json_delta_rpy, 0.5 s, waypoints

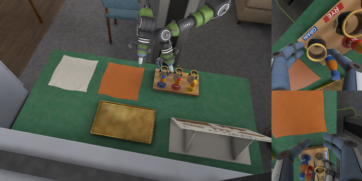R 357 -174 116, -1 0 -100, -100 7 1, 31, tips 0 -24 145, 12 24 146, -12 24 147. L 368 -32 86, -1 -1 -100, 71 70 -1, 65, tips 0 41 145, 12 -40 147, -12 -40 147. Base. Camera 1058 -110 979, -50 -7 -86, -17 99 2

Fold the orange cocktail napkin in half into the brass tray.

{"right": {"position": {"x": -0.1, "y": 0.0, "z": 0.0}, "grip": 0.25, "thumb": {"thumb_x": 0.0, "thumb_y": -0.3, "thumb_z": 0.1}, "index": {"index_x": 0.0, "index_y": 0.5, "index_z": 0.1}, "middle": {"middle_x": 0.0, "middle_y": -0.1, "middle_z": 0.1}}, "left": {"position": {"x": -7.1, "y": 49.1, "z": 89.1}, "rotation": {"roll": 0.2, "pitch": 0.2, "yaw": -33.6}, "grip": 0.52, "thumb": {"thumb_x": 0.0, "thumb_y": 0.3, "thumb_z": 0.0}, "index": {"index_x": 0.0, "index_y": -0.4, "index_z": 0.0}, "middle": {"middle_x": 0.0, "middle_y": -0.4, "middle_z": 0.0}}, "base": {"forward": 0.0, "left": 0.2, "turn_left": 0.0}}
